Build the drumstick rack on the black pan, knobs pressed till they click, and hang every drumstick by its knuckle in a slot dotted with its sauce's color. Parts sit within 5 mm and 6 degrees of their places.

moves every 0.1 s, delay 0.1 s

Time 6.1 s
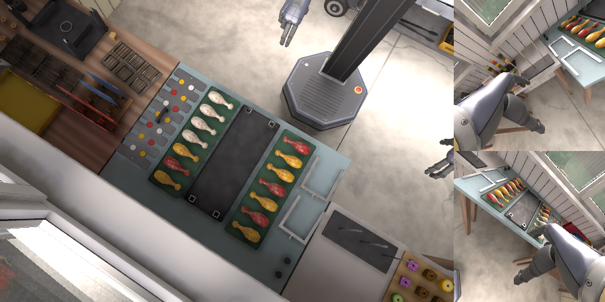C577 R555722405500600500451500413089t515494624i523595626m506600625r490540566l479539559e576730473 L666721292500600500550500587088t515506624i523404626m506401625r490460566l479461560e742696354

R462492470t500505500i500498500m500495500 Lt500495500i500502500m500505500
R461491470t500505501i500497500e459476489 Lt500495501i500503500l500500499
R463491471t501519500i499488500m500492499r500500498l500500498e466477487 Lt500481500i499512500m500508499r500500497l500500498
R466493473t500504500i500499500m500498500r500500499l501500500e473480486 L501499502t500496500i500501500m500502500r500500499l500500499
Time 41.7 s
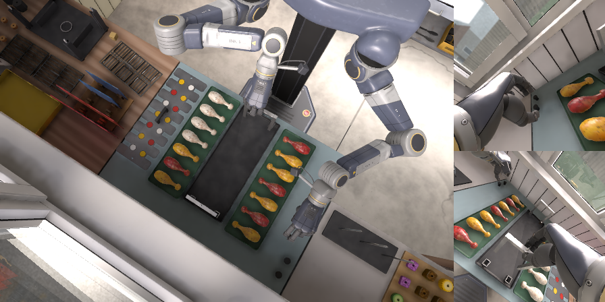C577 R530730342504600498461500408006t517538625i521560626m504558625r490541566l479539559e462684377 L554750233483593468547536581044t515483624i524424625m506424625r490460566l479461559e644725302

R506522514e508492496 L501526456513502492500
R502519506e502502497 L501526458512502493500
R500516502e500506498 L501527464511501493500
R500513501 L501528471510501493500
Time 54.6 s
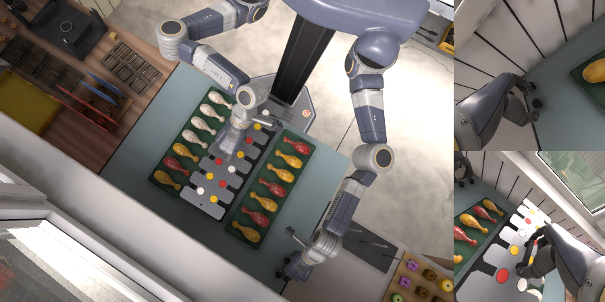C577 R505730301500600500447500415046t515504625i516585625m506545563r490543556l478541551e461688376 L555773206500600500553500585044t515483624i524424625m506424625r490460566l479461559e614719292

R499509500 L500511502t500488500i500512500m500512500
R499510501499501500500e500504499 L500513502t500489500i500512500m500512500
R500508501e499504500 L500512503t500490500i500511500
R500507501e500504499 L500506503t500492500i500505500m500505500
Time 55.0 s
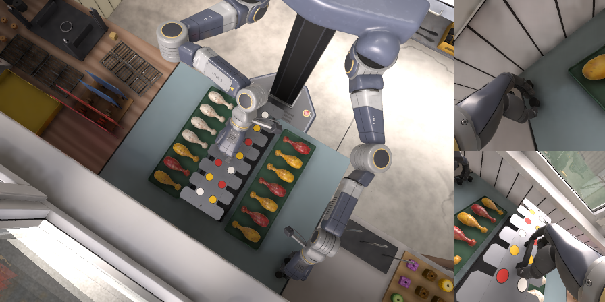C577 R505734300500600500446500416046t515504625i516585625m506545563r490543556l478541551e461690376 L555778206500600500553500585020t515471624i524436625m506436625r490460566l479461559e613722293

R500507502e500504499 Lt500501500i500501500m500501500
R500506502e500504499 Lt501495498i499502498m500504498r500500499l500500499
R500505501e500502500 Lt502489496i498505498m499507497r500500497l500500497
R500502501 Lt502486496i499506498
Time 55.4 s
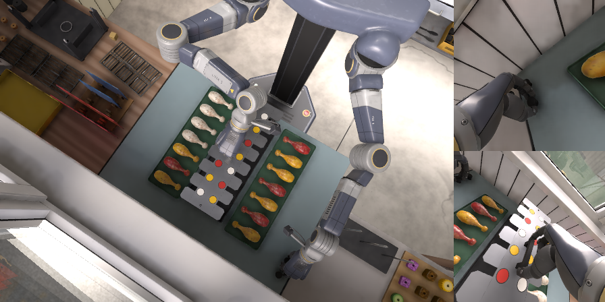C577 R505739300500600500446500416046t515504625i516585625m506545563r490543556l478541551e461691376 L555779206500600500553500585018t515471624i524438625m506438625r490460565l479461558e613722293

Rt502529498 Lt502486496i499507498m500507497r500500497l501500497
Lr500500497l501499498
Lr500500497l501499498
Lt501487496r500500497l500500498
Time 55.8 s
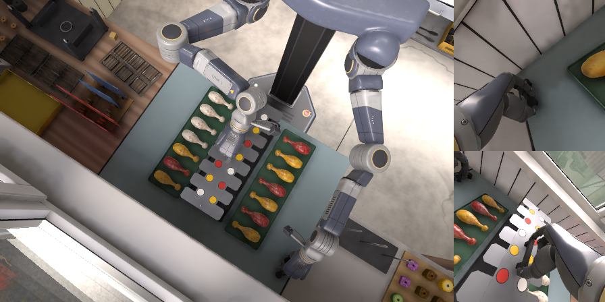C577 R505739300500600500446500416046t515504625i516585625m506545563r490543556l478541551e461691376 L555779206500600500553500585017t515470624i524438625m507438625r490460561l479460555e613722293

hold
Lr500499497l500500498
hold
R500500501t502521499i501479498 L500498502
Rt500507500i500493500 L500490502r499499498l500499499
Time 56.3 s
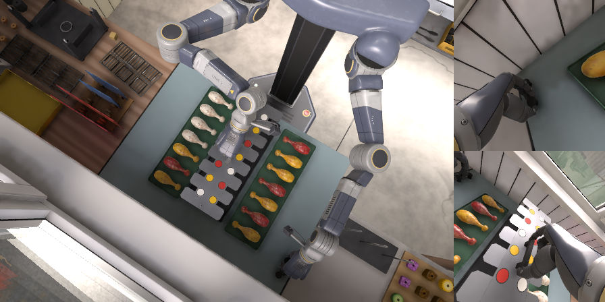C577 R505739300500600499446499416046t515504625i515585625m506545563r490543556l478541551e461691376 L555779206500600500553500585017t515470624i524438625m507438625r491459558l479460552e613722293

R500500502t500499500i500501500 L500478502
R500501502t500498500i500502500 L500465501500500500500
Rt500497500i500503500 L500456502m499507498r500498499l500499499
Rt500497500i500504500 L499450505e504474496
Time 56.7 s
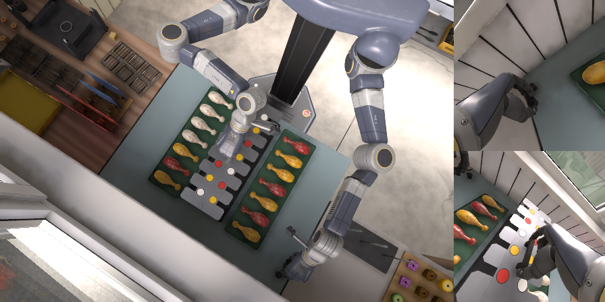C577 R505739300500600499446499416050t515501625i515588625m506545563r490543556l478541551e461692376 L555765206500600500553500585017t515470624i524438625m506438625r490458556l478459551e615716292

R500498501t500493500i500510500m500499505r500498503l500500503 L499449510
R500490502t500496500m500498507r500499503l500499503 L497456523500501500500
R499481502t500499500i500505500m500498507r500498507l501498506 L495466537500502500500
R494472505t500501500m500500506r500500504l500499504 L494477547
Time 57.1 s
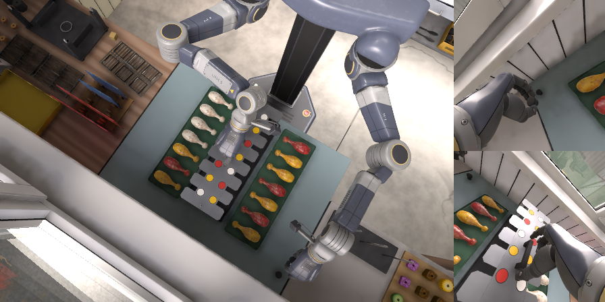C577 R505735300500600500446500416059t515496625i515598625m506542569r490542560l478540554e461690376 L554747215500600500554500584017t515470624i524438625m506438625r490457556l478458551e624708292

R487468510m500501504r500500504l500500503 L494485552501502500500e526494506
R475477518m500501503r500500502l500500502 L493488553501502500500
R463490525r500500502e480498535 L492488553500502500500
R458497527e478504541 L491489553500502500500t500487497m500507497
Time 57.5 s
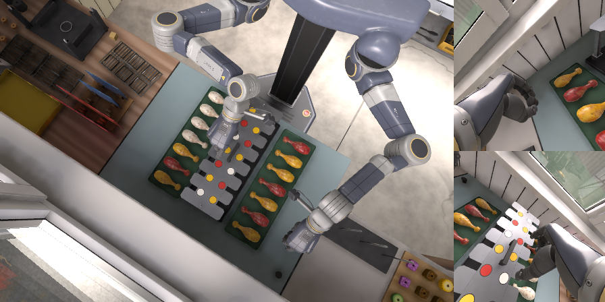C577 R495726307500600500446500416059t515497625i515597626m506543574r490541564l478540558e455687387 L551741238500600499556501583017t515470624i524438625m506438625r490457556l478458551e635706295

R458498528r500499501l500500501e480508543 L491489553501502500500
R459498528501499500500r500499501e484507543 L492489553501502500500
R459497527e487508543 L493488553501502500500
R462497525r500500501l501499501e490510540 L493488553501502500500
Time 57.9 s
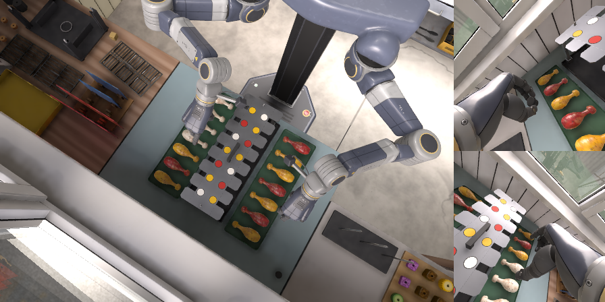C577 R476725319500600500447500415059t515497625i515597626m506543574r490540565l478540559e447690407 L548736261500600499559501581017t515471624i524439625m506438625r490457556l478458551e639703296

R465498523500500500500e494510534 L493489553501502500500
R473499518e497506526 L492489552501502500500
R482499512 L492489552501502500500
R492499506 L493489552501503500500
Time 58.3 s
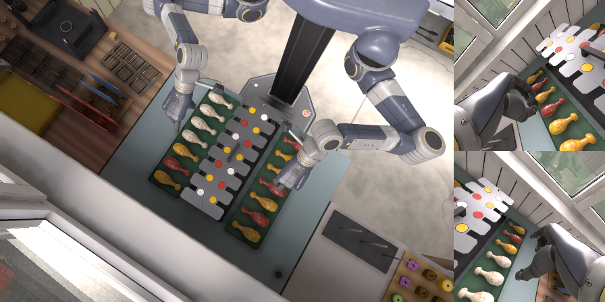C577 R463724327500600500447500415059t515497625i515597626m506543574r490540566l479539560e445693419 L544730287500600500561500579017t515471624i524439625m506438625r490457556l478458551e637698296

R498499502 L493491552e484484495
L493494552500502500500
L493496553500502500500
L493499554501502500500
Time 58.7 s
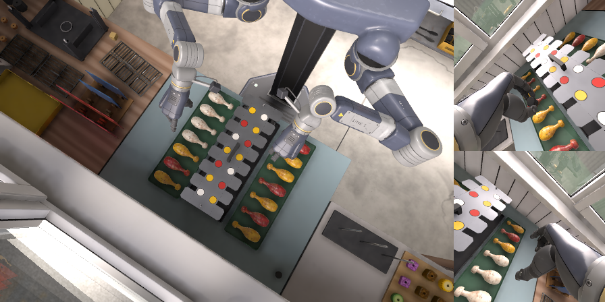C577 R463724328500600500447500415059t515497625i515597626m506543574r490540566l479539560e445693420 L541728307500600499563501577017t515471624i524439625m506438625r490457556l478458551e628691293

L494502553501502499500e461483496
L494504552501502500500e457482499
L494505552501502500500e452484501
L493505551500502500500e445483506
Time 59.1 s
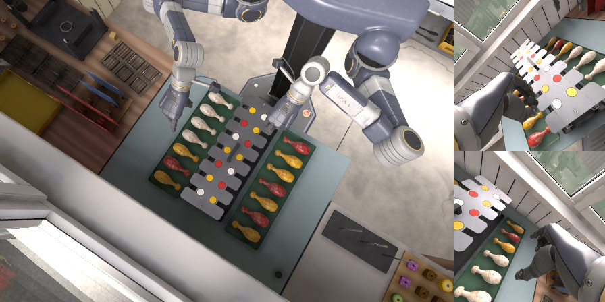C577 R463724328500600500447500415059t515497625i515597626m506543574r490540566l479539560e445693420 L538730330500600500566500575017t515471624i524439625m506438625r490457556l478458551e609684293

L492505546500502500500e446485510
L491506533e459491510
L490507519
L494505509
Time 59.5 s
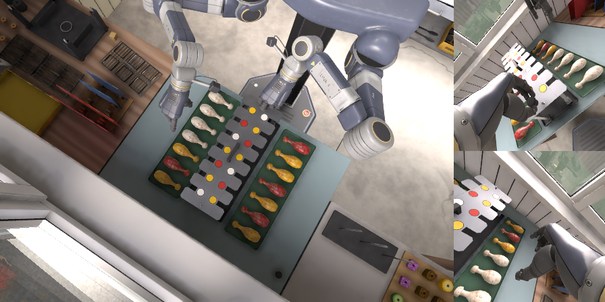C577 R462724328500600500447500415059t515497625i515597626m506543574r490540566l479539560e445693420 L534733345500600499567500574017t515471624i524439625m506438625r490457556l478458551e589679297

hold
hold
R502499501
hold
